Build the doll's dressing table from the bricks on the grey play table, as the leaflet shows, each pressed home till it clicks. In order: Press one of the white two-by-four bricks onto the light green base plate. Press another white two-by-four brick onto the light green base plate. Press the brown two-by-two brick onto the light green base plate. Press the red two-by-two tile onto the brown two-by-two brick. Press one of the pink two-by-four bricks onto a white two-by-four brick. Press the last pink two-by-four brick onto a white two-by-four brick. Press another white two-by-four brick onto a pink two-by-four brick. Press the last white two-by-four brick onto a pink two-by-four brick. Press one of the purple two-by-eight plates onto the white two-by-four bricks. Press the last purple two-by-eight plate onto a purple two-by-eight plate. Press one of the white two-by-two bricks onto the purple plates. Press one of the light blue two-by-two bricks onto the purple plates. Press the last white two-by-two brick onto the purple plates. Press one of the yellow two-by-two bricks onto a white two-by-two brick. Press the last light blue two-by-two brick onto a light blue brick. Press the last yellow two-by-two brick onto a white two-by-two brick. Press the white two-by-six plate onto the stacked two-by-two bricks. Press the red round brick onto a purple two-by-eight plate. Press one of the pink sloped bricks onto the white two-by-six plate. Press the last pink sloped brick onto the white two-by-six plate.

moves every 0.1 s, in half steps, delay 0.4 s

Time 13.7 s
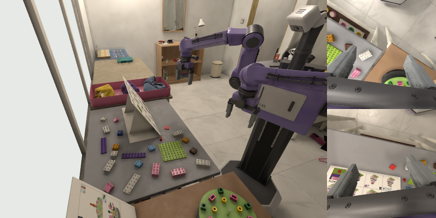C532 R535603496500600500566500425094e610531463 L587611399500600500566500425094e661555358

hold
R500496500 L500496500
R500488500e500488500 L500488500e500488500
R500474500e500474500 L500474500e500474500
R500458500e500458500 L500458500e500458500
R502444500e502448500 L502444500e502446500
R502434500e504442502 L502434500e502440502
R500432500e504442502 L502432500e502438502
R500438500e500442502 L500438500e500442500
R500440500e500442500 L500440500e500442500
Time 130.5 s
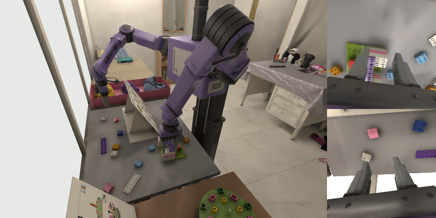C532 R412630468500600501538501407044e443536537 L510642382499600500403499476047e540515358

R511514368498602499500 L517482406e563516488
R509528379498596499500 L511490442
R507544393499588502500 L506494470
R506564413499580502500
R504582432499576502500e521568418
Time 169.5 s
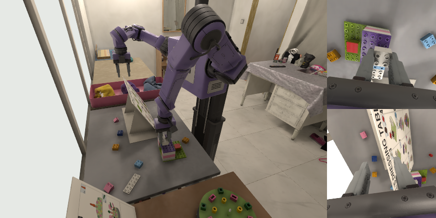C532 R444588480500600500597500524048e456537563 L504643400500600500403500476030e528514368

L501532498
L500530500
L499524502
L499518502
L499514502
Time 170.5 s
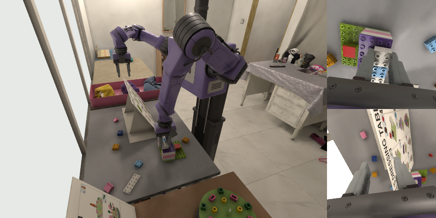C532 R444588480500600500597500524048e456537563 L504650400500600499403500476030e522519369

L500512500
L500508500e500510494
L500502500
hold
hold
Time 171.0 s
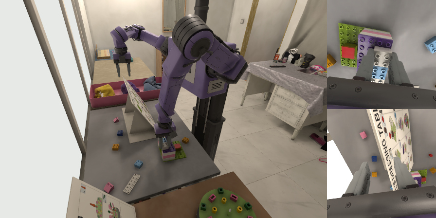C532 R444588480500600500597500524048e456537563 L504651400500600499403500476030e521520369

hold
hold
L500500500
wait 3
L500500500500500500510
L500500500500500500509
hold
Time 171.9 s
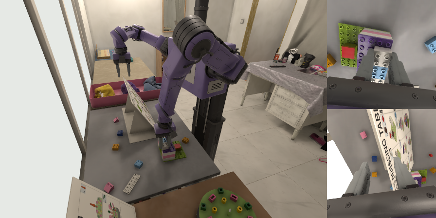C532 R444588480500600500597500524048e456537563 L504651400500600499403500476030e522520369

hold
L500490500
L500468500
L497446501
L493434502500502500500
L477438507500504500512
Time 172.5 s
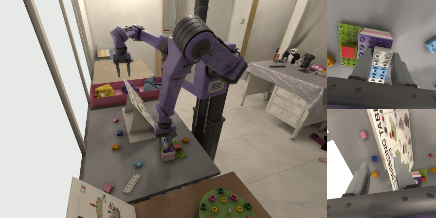C532 R444588480500600500597500524048e456537563 L504651400500600499403500476039e522520369

L449456512500506500500
L413478519500508500500e486518497
L380504525500510500500
L354520531500512500500
L340532535502516501500
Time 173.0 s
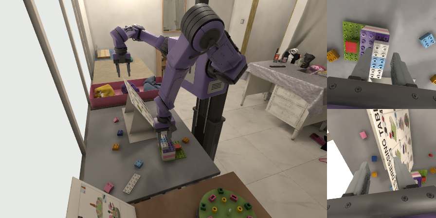C532 R444588480500600500597500524048e456537563 L503642400500600499403500477041e528513369

L335536537502516501500
L334540537502518501500
L334540537502518501500e428612545
L335542537501516503500e433618555
L345544534501514503500e440622566
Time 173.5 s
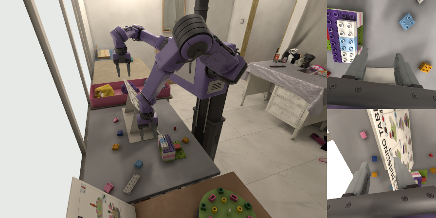C532 R444588480500600500597500524048e456537563 L480641404500600499401500484051e520521370

L368546529499512502500e450616572
L397548522499510502500
L438550515
L468548506
L489534501
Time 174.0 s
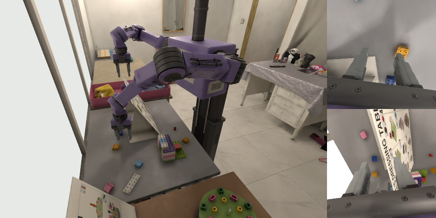C532 R444588480500600500597500524048e456537563 L448649411501600500400501495051e505543380

hold
hold
L500502500
hold
hold
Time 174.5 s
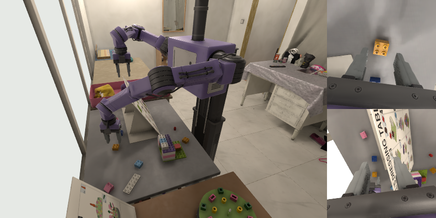C532 R444588480500600500597500524048e456537563 L435658415501600500400501499051e501559389

L503508499
L504518499
L506532500
L504540499
L503542499
L502540501
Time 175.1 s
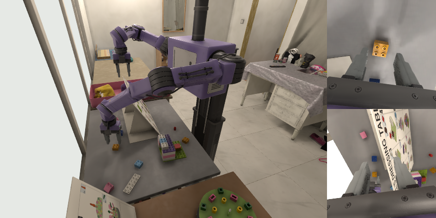C532 R444588480500600500597500524048e456537563 L434659414500600500400500499051e501559390

L500528500
hold
hold
L502502501
hold
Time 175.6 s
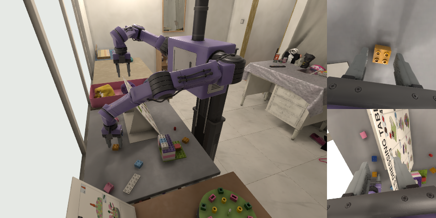C532 R444588480500600500597500524048e456537563 L435666414501600500400501499051e501565391

hold
L500500500500502500460
L500500500500502500460
L500500500500500500463
hold
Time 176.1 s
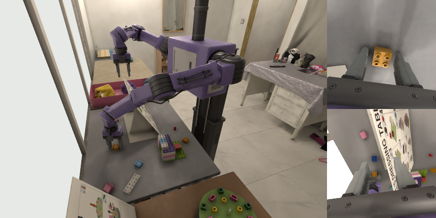C532 R444588480500600500597500524048e456537563 L435669414500600500400500499051e501566392

L500490500
L500470500
L507448498500498500500
L525432494500496500500
L554428489500494500500e515410442
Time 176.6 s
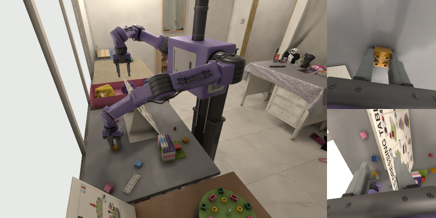C532 R444588480500600500597500524048e456537563 L435669414500600500400500500030e501566392

L589432479500492500500e531392428
L621436473501488498500
L646444467501486498500
L664448465501484498500
L672452465501482498500e571386446
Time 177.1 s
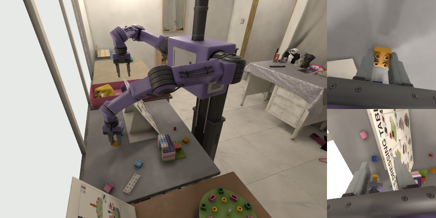C532 R444588480500600500597500524048e456537563 L438660414500600499400500498030e501556387

L675454464501482498500
L675454464501482496500
L668458464501484498500
L657464466501486498500
L634476473501488498500e563440489
